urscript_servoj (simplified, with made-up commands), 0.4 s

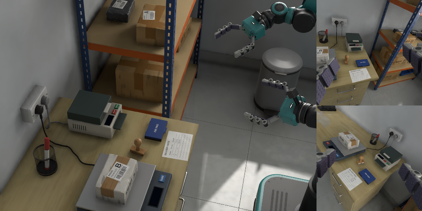R joints 6 27 167 69 52 101, 542 -43 400, 69 67 -29, 70 -71 4, 116. L joints 55 11 165 77 79 118, 401 280 452, 89 -40 -22, -28 -86 43, 116. Torso joints 252. Camera 429 1486 1516, 17 -70 -69, -97 -25 2
right: servoj([0.1040, 0.4762, 2.9140, 1.1997, 0.9056, 1.7658])
right: rq_move(0)
left: servoj([0.9591, 0.1891, 2.8874, 1.3440, 1.3872, 2.0662])
left: rq_move(0)
set_torso([0.252])

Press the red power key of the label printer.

right: servoj([0.1048, 0.4972, 2.9324, 1.2000, 0.9066, 1.7654])
left: servoj([0.9603, 0.2200, 2.9206, 1.3439, 1.3891, 2.0661])
set_torso([0.213])
